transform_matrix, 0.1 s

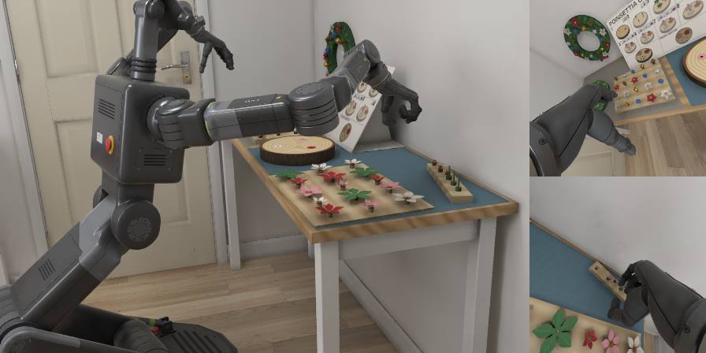R 638 -363 152, 5 -2 -100, 92 -38 6, 13, tips 17 27 107, 17 67 108, 6 43 74, -10 40 66, -22 39 59. L 477 395 265, 0 0 -100, -100 0 0, 96, tips 15 12 123, 21 -106 124, 4 -106 125, -13 -107 122, -28 -104 102. Base. Camera -426 -1444 501, 48 82 -30, 85 -52 -5
right matrix: 0.378 0.924 0.052 0.638 0.926 -0.378 -0.020 -0.363 0.001 0.056 -0.998 0.152; gripper: 0.013; thumb: 0.017 0.027 0.107; index: 0.017 0.067 0.108; middle: 0.006 0.043 0.074; ring: -0.010 0.040 0.066; little: -0.022 0.039 0.059
left matrix: 0.001 -1.000 -0.002 0.477 -1.000 -0.001 -0.001 0.395 0.001 0.002 -1.000 0.265; gripper: 0.096; thumb: 0.015 0.012 0.123; index: 0.021 -0.106 0.124; middle: 0.004 -0.106 0.125; ring: -0.013 -0.107 0.122; little: -0.028 -0.104 0.102
base: 0.000 0.000 0.000

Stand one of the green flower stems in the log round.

right matrix: 0.378 0.924 0.052 0.640 0.926 -0.378 -0.020 -0.366 0.001 0.055 -0.998 0.150; gripper: 0.014; middle: 0.006 0.043 0.075; little: -0.021 0.039 0.059
left matrix: 0.001 -1.000 -0.001 0.477 -1.000 -0.001 -0.001 0.395 0.001 0.001 -1.000 0.264
